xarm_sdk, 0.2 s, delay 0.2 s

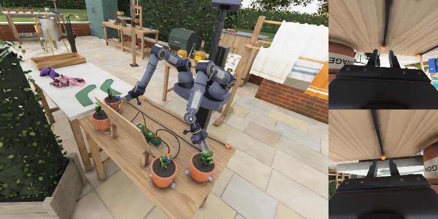R 524 -426 40, 1 -71 -71, 100 1 0, 32. L 523 357 39, 0 70 -71, -100 0 0, 32. Base. Camera 1210 541 759, -64 -51 -57, -66 74 8
right.set_servo_cartesian([523.7, -426.4, 40.3, 180.0, 45.0, 90.8])
right.set_gripper_position(244)
left.set_servo_cartesian([522.6, 356.5, 39.5, 179.9, 44.8, -89.9])
left.set_gripper_position(249)
base.move(0.0, 0.0, 0.0)

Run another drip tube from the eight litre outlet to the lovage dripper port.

right.set_servo_cartesian([524.3, -438.6, 16.8, 180.1, 45.0, 91.8])
left.set_servo_cartesian([523.1, 368.4, 16.6, 180.0, 44.8, -89.8])
base.move(-0.2, 0.0, 0.0)
